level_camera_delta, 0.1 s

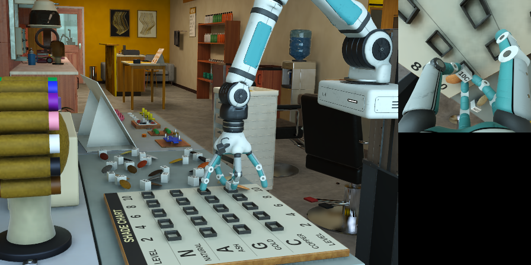R 100 391 1352, 0 100 0, -24 0 97, 31, tips 0 -25 145, 89 -29 145, 13 18 145, -13 18 146, -89 -29 145. Base. Camera 433, 0 18 98, 100 -2 0

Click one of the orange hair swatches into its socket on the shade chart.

R500495501500500500501t500500499i500500500m500500499r500501499l501500500 B500500500
